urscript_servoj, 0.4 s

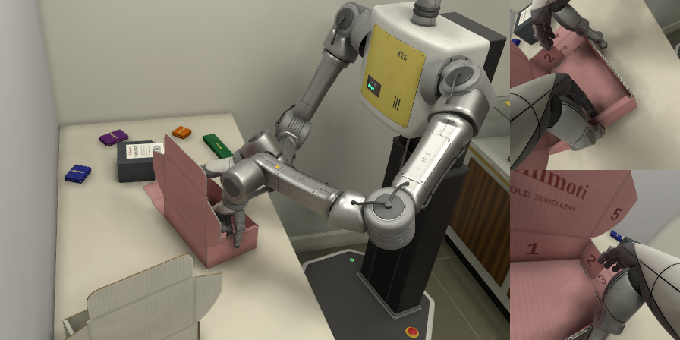R joints 23 7 -44 99 -25 -100 82, 600 -89 54, 17 -2 -99, 78 -61 14, 104, tips 7 -24 126, 25 126 127, 7 126 127, -11 126 123. L joints 55 38 -65 98 69 -70 -15, 605 97 54, -4 33 -94, -14 93 33, 0, tips 17 -40 132, 19 -59 130, 7 -48 71, -11 -45 63. Torso joints 775. Base. Camera 1066 1034 1037, -39 -72 -58, -90 43 7
servoj([0.4016, 0.1193, -0.7669, 1.7197, -0.4290, -1.7493, 1.4292]) # right
rq_move(0) # right
set_thumb([0.007, -0.024, 0.126]) # right
set_index([0.025, 0.126, 0.127]) # right
set_middle([0.007, 0.126, 0.127]) # right
set_ring([-0.011, 0.126, 0.123]) # right
servoj([0.9632, 0.6658, -1.1396, 1.7170, 1.2107, -1.2248, -0.2665]) # left
rq_move(255) # left
set_thumb([0.017, -0.040, 0.132]) # left
set_index([0.019, -0.059, 0.130]) # left
set_middle([0.007, -0.048, 0.071]) # left
set_ring([-0.011, -0.045, 0.063]) # left
set_torso([0.775])
set_base([0.000, 0.000, 0.0000])

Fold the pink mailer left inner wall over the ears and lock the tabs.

servoj([0.4044, 0.1177, -0.7610, 1.7169, -0.4191, -1.7507, 1.4255]) # right
set_thumb([0.007, -0.023, 0.126]) # right
set_index([0.024, 0.127, 0.127]) # right
set_middle([0.006, 0.122, 0.128]) # right
servoj([0.9569, 0.6565, -1.1568, 1.6837, 1.2160, -1.2255, -0.2989]) # left
set_thumb([0.021, -0.073, 0.116]) # left
set_index([0.022, -0.039, 0.121]) # left
set_middle([0.007, -0.048, 0.070]) # left
set_ring([-0.011, -0.046, 0.062]) # left
set_torso([0.773])
set_base([0.000, 0.000, 0.0003])
